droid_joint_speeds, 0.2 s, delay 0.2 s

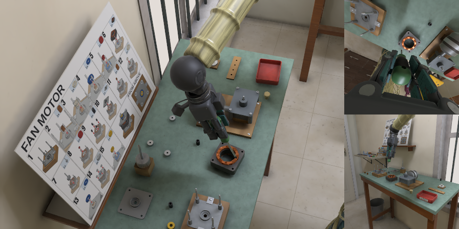R joints 104 15 72 92 -61 -83 -122, 668 103 223, -30 -5 -95, 21 -98 -2, 31. Torso joints 718. Camera 446 786 1278, 27 -53 -80, -93 -34 -9

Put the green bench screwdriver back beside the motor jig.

[-0.22, -0.26, -0.07, -0.46, 0.21, 0.05, 0.17, 0.82, 0.005]
